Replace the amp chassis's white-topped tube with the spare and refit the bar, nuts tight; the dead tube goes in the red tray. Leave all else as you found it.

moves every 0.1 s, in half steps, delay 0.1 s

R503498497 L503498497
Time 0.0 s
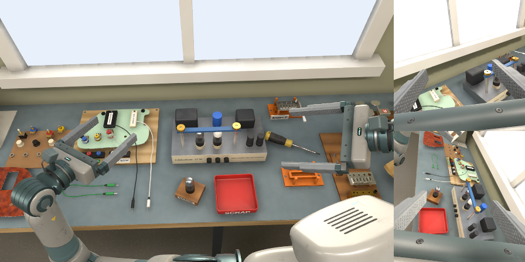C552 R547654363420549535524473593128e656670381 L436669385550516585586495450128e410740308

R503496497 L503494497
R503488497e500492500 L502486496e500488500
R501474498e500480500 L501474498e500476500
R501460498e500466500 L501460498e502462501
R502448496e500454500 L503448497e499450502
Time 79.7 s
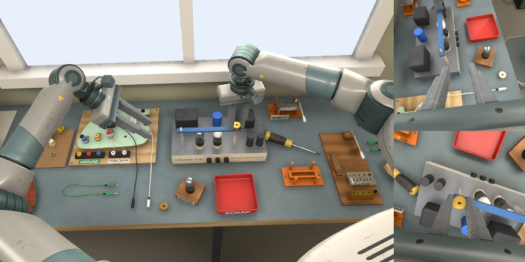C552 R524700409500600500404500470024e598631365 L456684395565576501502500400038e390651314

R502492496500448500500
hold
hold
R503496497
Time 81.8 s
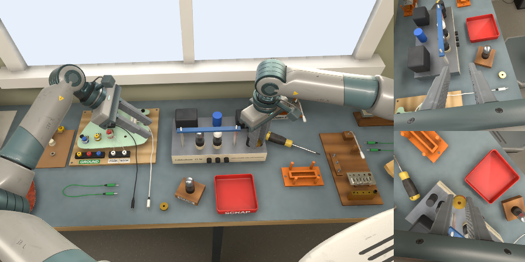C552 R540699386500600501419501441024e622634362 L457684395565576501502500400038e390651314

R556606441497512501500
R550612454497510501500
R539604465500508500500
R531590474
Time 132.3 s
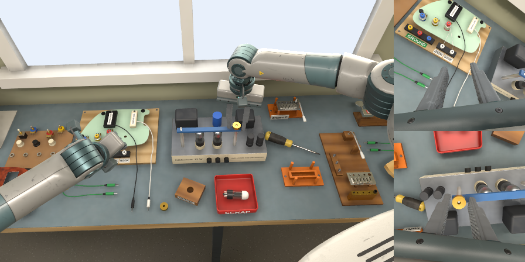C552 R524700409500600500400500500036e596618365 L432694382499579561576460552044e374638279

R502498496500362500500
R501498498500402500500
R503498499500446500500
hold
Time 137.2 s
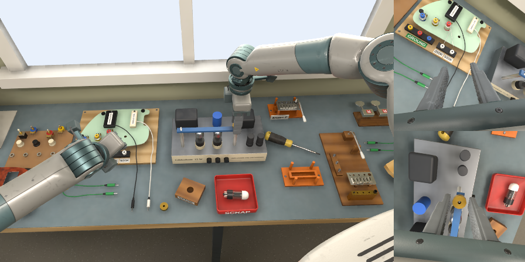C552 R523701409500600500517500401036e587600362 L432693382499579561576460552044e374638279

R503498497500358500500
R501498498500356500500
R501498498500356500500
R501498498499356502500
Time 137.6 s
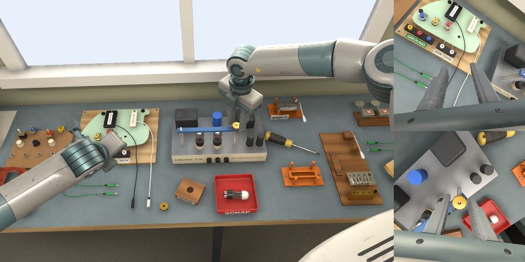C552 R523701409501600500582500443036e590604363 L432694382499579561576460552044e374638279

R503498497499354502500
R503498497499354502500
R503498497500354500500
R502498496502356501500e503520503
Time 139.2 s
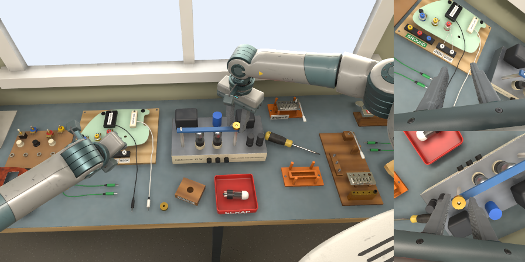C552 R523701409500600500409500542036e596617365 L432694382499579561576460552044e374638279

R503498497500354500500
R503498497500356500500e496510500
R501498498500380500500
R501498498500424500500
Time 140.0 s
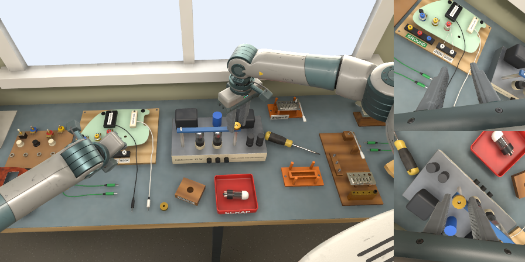C552 R523701409500600500419500441036e596619365 L432694382499579561576460552044e374638279

hold
R502498496
R502498496500524500500
R502498496500568500500
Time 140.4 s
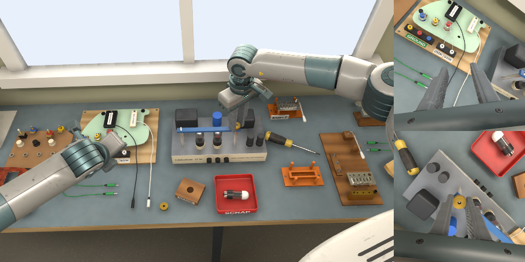C552 R524701409500600500419500441024e596619365 L432694382499579561576460552044e374638279

R502498496500610500500
R502498496500634500500
R502498496500642500500
R502498496500644500500e489490500
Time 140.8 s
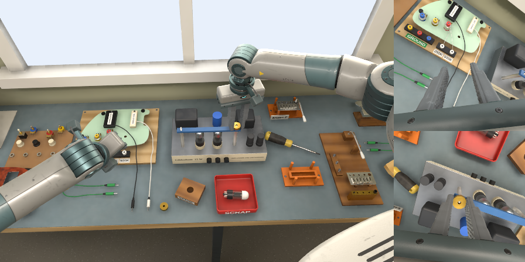C552 R524701409500600500400500497024e596618365 L432694382499579561576460552044e374638279

R502498496500646500500
R502498496500646500500
R502498496500646500500
R502498496500646500500
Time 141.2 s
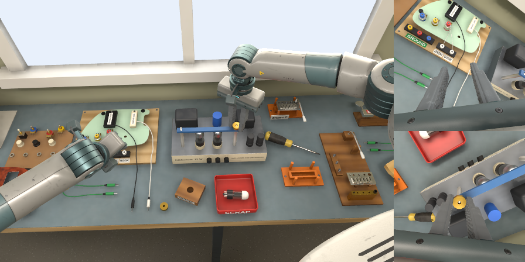C552 R524701409500600500430500572024e595616365 L432694382499579561576460552044e374638279

R502498496500646500500e487486499
R501498498500646500500
R499498497500644500500
R501498498500644500500
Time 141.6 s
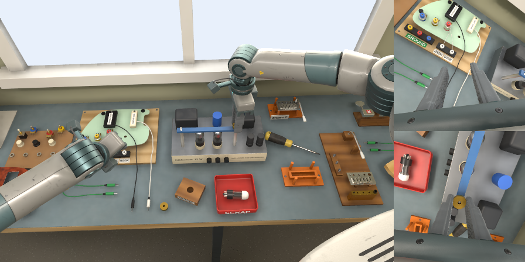C552 R524701409500600500506500600024e594613365 L432693382499579561576461552044e374638279

R501498498500646500500
R501498498500646500500e484482497
R501498498500646500500
R501498498500646500500
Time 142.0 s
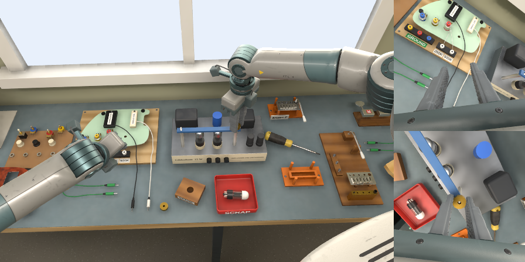C552 R524701409500600500577500563024e593609364 L432693382499579561576460552044e374638279

R501498498500646500500
R501498498500646500500
R501498498500644500500
R501498498500644500500
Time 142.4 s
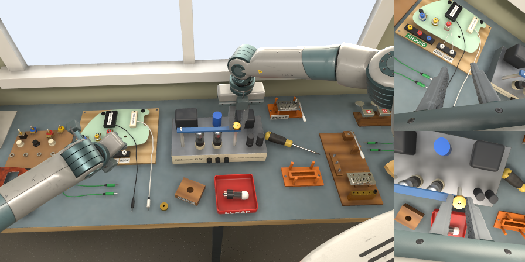C552 R524701409500600500599500485024e591606364 L432694382499579561576461552044e374638279

R501498498500646500500e476478494
R501498498500646500500
R501498498500646500500
R501500498500646500500
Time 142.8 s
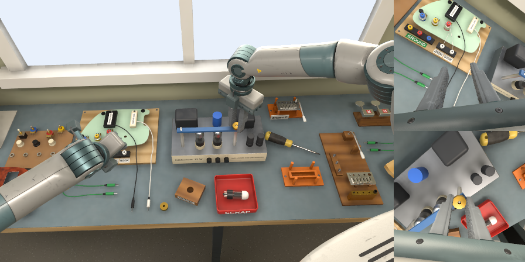C552 R524701409500600500556500417024e589602363 L432694382499579561576461552044e374638279

R503498499500620500500
R503498499500576500500
hold
hold
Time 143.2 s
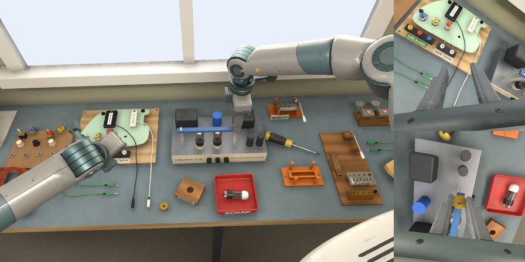C552 R523701409500600500498500400024e587599362 L432694382499579561576460552044e374638279

hold
hold
R502498496500500500512
hold
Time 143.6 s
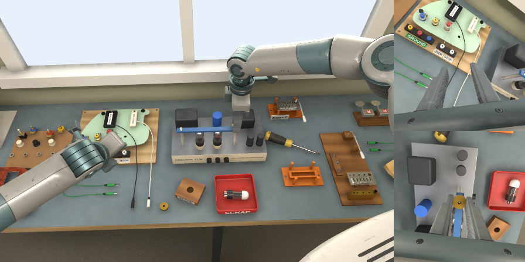C552 R523701409500600500495500400024e586599362 L432694382499579561576460552044e374638279

hold
hold
R503498497500494500500
R503498499500456500500
R503498499500412500500
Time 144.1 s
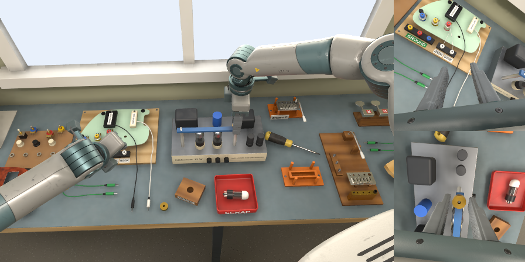C552 R523701409500600500497500400036e587599362 L432694382499579561576460552044e374638279

R503500499500378500500
R503498497500364500500
R503498497500360500500
R503498497500358500500
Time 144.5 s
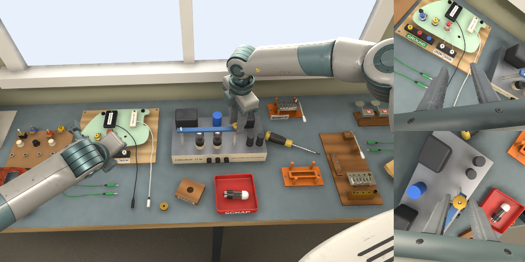C552 R523701409500600500559500419036e590604363 L432694382499579561576460552044e374638279

R502498496500358500500e507526505
R502498496500358500500
R501498498500358500500
R503498499500358500500
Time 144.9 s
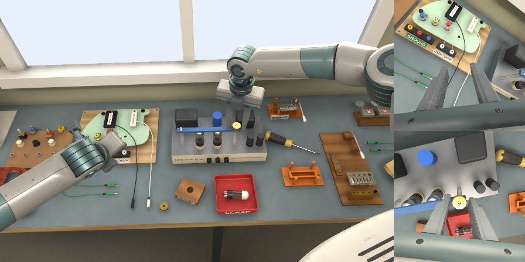C552 R523701409500600500599500488036e591607364 L432694382499579561576460552044e374638279

R503498499499358502500
R503498497499358502500
R503498497500358500500
R502498496500358500500
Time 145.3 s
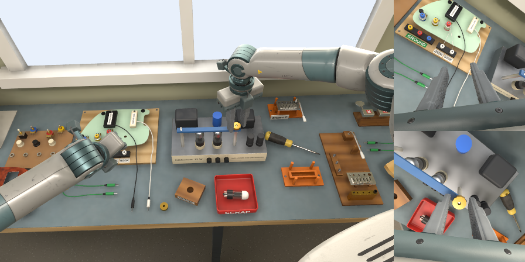C552 R524701409500600500577500563036e594611365 L432694382499579561576460552044e374638279

R502498496500358500500e499520502
R501498498500358500500
R502498496500358500500
R502498496500358500500
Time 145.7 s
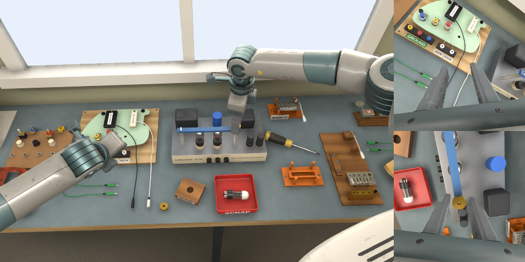C552 R523701409500600500507500600036e594614365 L432694382499579561576460552044e374638279

R503498499500358500500
R503498499499358502500
R503498499500358500500e497516501
R503498497500358500500
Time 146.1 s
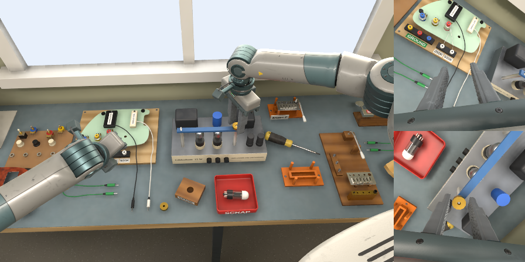C552 R524701409500600500433500574036e595617365 L432694382499579561576460552044e374638279

R502498496500358500500
R502498496500358500500
R502498496500358500500
R503498499500366500500
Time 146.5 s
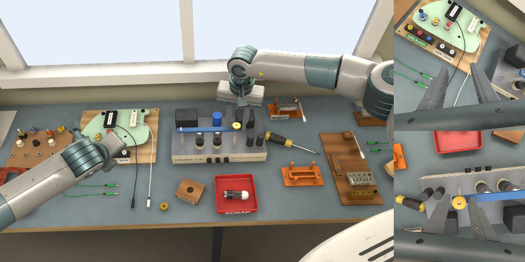C552 R523701409500600500400500502036e596619365 L432694382499579561576460552044e374638279

R503500499500404500500
R501498498500448500500
R502498496500480500500
R502498496500494500464
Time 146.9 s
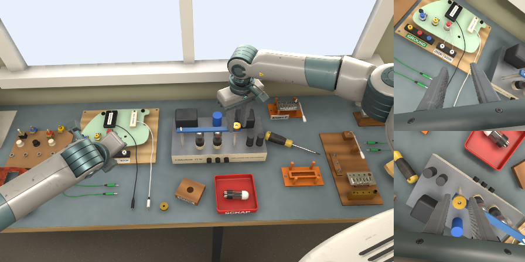C552 R524701409500600500412500453036e596620366 L432694382499579561576460552044e374638279

hold
hold
hold
R502498496500508500500
R502498496500542500500e492492499
